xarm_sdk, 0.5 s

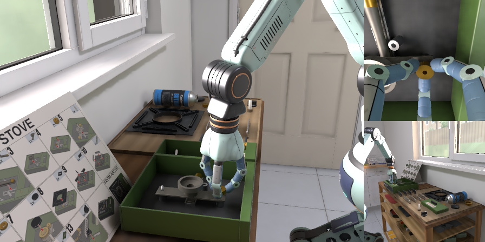R 359 314 61, 5 -3 -100, -83 55 -6, 18, tips 0 -16 146, 15 9 146, -15 9 146. Base. Camera 267 1000 497, 23 -90 -37, -97 -24 -3
arm.set_servo_cartesian([359.5, 314.4, 60.7, -176.7, 0.0, -123.5])
arm.set_gripper_position(109)
arm.move_thumb(0.0, -16.2, 146.4)
arm.move_index(15.3, 9.3, 145.7)
arm.move_middle(-14.8, 8.8, 146.5)
base.move(0.0, 0.0, 0.0)

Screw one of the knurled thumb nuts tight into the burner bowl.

arm.set_servo_cartesian([359.5, 314.4, 58.4, -176.7, 0.1, -123.4])
arm.set_gripper_position(151)
arm.move_thumb(0.0, -20.7, 146.7)
arm.move_index(18.8, 11.7, 146.0)
arm.move_middle(-18.4, 11.2, 146.5)
base.move(-0.2, 0.1, 0.0)
